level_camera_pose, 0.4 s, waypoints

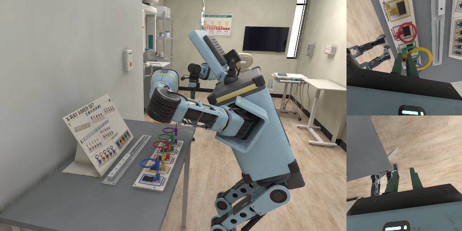R 147 433 1585, 0 100 0, 28 0 96, 30. L -18 401 1060, -1 100 0, -76 -1 65, 13. Base. Camera 605, 1 33 94, 100 -3 0
R537608646500600500528500596030 L495600515499600500424499565013 B500500500

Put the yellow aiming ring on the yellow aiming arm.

R537608646500600500529500596030 L493602488499600500405499532000
